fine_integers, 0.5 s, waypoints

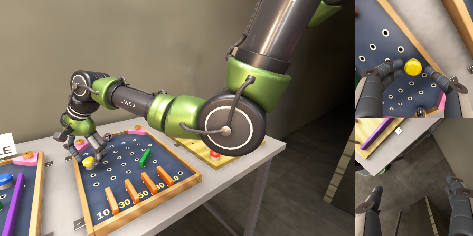R 685 -52 185, 0 0 -100, 100 0 0, 126, tips 0 -75 146, 12 74 147, -12 74 147. L 316 664 35, 0 -3 -100, 22 97 -3, 45, tips 0 31 145, 12 -30 147, -12 -30 147. Base. Camera -129 412 336, 93 -5 -36, -5 -100 0
68481,-5168,18542,-22211,-22211,58,12610,0,-7484,14560,1152,7362,14675,-1151,7362,14675,31551,66366,3468,3510,31130,-490,4450,0,3141,14549,1152,-3025,14676,-1151,-3013,14681,0,0,0

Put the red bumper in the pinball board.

68479,-5155,18521,-22207,-22209,61,12610,0,-7483,14560,1152,7360,14675,-1151,7360,14675,31990,59913,6719,4153,31060,-470,4510,0,3118,14554,1152,-2989,14671,-1152,-3020,14677,7,-7,1
